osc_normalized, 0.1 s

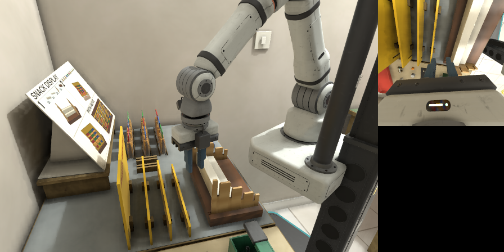R 102 507 162, 0 -1 -100, -16 -99 1, 25. Base. Camera -288 836 537, 70 -55 -45, -62 -79 0

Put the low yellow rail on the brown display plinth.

[0.021, 0.014, -0.024, 0.016, -0.006, -0.111, 0.55, 0.000, 0.000, 0.000]
